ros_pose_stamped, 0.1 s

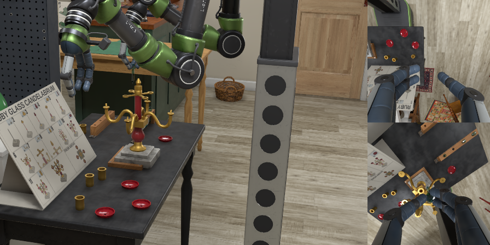R 382 -63 1072, -4 -7 -100, -51 -86 8, 7, tips 0 -12 145, 12 11 146, -12 14 147. L 342 523 1141, 1 -3 -100, 9 100 -3, 34, tips 0 26 146, 12 -25 146, -12 -25 147. Base. Camera -165 1730 1491, 19 -93 -32, -98 -21 3
right_pose: {position: {x: 0.3821, y: -0.0625, z: 1.0722}, orientation: {x: 0.964, y: -0.264, z: -0.008, w: 0.040}}
right_gripper: {position: 0.0071}
right_thumb: {thumb_x: 0.0000, thumb_y: -0.0120, thumb_z: 0.1454}
right_index: {index_x: 0.0115, index_y: 0.0105, index_z: 0.1461}
right_middle: {middle_x: -0.0115, middle_y: 0.0138, middle_z: 0.1471}
left_pose: {position: {x: 0.3424, y: 0.5234, z: 1.1409}, orientation: {x: 0.045, y: 0.999, z: -0.013, w: 0.007}}
left_gripper: {position: 0.0340}
left_thumb: {thumb_x: 0.0000, thumb_y: 0.0259, thumb_z: 0.1456}
left_index: {index_x: 0.0115, index_y: -0.0252, index_z: 0.1465}
left_middle: {middle_x: -0.0115, middle_y: -0.0251, middle_z: 0.1467}
base: {forward: 0.0000, left: 0.0000, turn_left: 0.000}

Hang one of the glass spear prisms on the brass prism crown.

right_pose: {position: {x: 0.3785, y: -0.0347, z: 1.0696}, orientation: {x: 0.978, y: -0.203, z: -0.009, w: 0.044}}
right_gripper: {position: 0.0000}
right_thumb: {thumb_x: 0.0000, thumb_y: -0.0056, thumb_z: 0.1426}
right_index: {index_x: 0.0115, index_y: 0.0075, index_z: 0.1450}
right_middle: {middle_x: -0.0115, middle_y: 0.0073, middle_z: 0.1450}
left_pose: {position: {x: 0.3425, y: 0.5236, z: 1.1407}, orientation: {x: 0.045, y: 0.999, z: -0.014, w: 0.007}}
left_gripper: {position: 0.0341}
left_thumb: {thumb_x: 0.0000, thumb_y: 0.0261, thumb_z: 0.1456}
left_index: {index_x: 0.0115, index_y: -0.0257, index_z: 0.1466}
left_middle: {middle_x: -0.0115, middle_y: -0.0260, middle_z: 0.1466}
base: {forward: -0.0002, left: 0.0000, turn_left: 0.000}
